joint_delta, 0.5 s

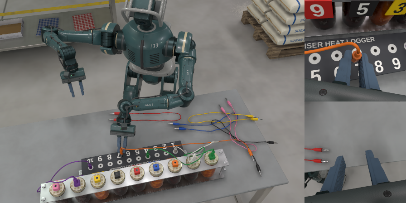R joints 120 67 -97 116 101 -81 21, 446 -258 1045, 35 19 -92, 48 -88 0, 36. L joints 79 10 -76 76 37 -82 68, 645 17 929, 68 6 -73, 8 -100 0, 14. Torso joints 320. Base. Camera 1258 307 2050, -63 -14 -76, -22 98 -1

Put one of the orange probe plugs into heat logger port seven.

L503473502436499529476487 B500500500
